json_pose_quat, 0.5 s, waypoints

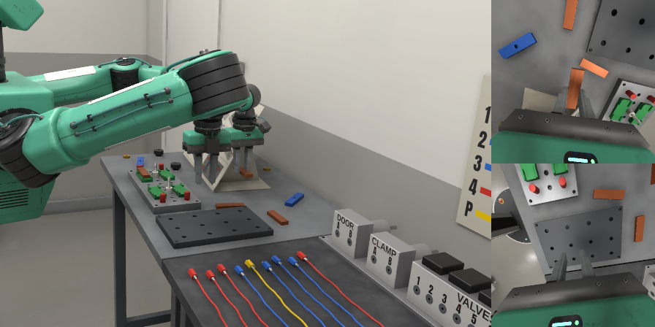R 493 -222 134, 0 1 -100, 98 -20 0, 26. L 685 -111 101, 1 1 -100, -99 13 -1, 21. Base. Camera -164 -1265 549, 57 77 -29, 81 -58 6
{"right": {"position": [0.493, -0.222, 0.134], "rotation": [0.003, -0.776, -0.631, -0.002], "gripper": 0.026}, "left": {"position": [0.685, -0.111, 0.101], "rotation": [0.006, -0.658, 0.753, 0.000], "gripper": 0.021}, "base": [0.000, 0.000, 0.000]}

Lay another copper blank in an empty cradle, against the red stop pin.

{"right": {"rotation": [0.002, -0.776, -0.631, -0.002]}, "left": {"position": [0.552, -0.027, 0.101], "rotation": [0.000, -0.638, 0.770, 0.003], "gripper": 0.010}}
